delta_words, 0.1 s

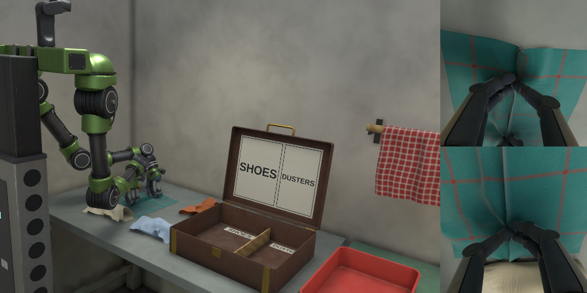R -410 733 1786, 0 100 0, 78 0 -62, 0, tips 0 -10 144, 12 5 145, -12 4 146. L -314 733 1912, 0 100 -1, 78 0 -62, 0, tips 0 6 146, 12 -5 147, -12 -6 146. Base. Camera 1532, 1 23 97, 100 -5 0

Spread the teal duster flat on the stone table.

R up 24 tipaway 0t500510495i500493497m500492497 L up 24 tipaway 0t500485493i500511495m500510496 B500500500
